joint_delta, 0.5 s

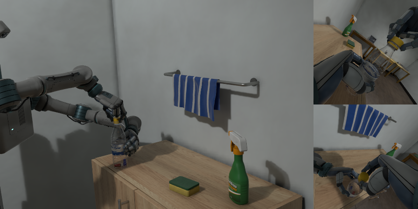R joints 117 33 80 103 57 81 -117, 560 18 215, 1 26 -97, 100 -10 -1, 22, tips 14 29 122, 25 67 123, 6 66 122, -8 29 70, -16 30 60. L joints 55 42 118 77 127 65 157, 560 26 92, -52 -82 -23, -85 53 -1, 56, tips 15 -15 122, 20 -88 123, 4 -83 123, -12 -84 120, -28 -84 106. Torso joints 722. Camera 946 -1312 561, -16 97 -21, 99 15 -5

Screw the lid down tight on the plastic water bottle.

R568360438439436725752485t508540477i496477492m500479490r500499495l500501498 L499500500501500499499484t498474493i501503500m500520496r500503500l500500500
